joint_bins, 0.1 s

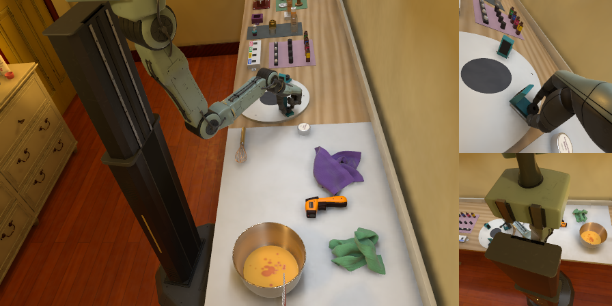R joints -60 8 87 -6 -58 9, 359 484 35, 0 0 -100, 62 79 0, 16, tips 18 32 148, 20 81 150, 9 53 84, -14 50 75. Torso joints 834. Base. Camera 567 -818 1074, -27 67 -70, 96 25 -14

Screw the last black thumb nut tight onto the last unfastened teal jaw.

128 128 128 128 128 128 37 123 130 128 133 126 128 128 128 128 128 128 128 128 128 128 128
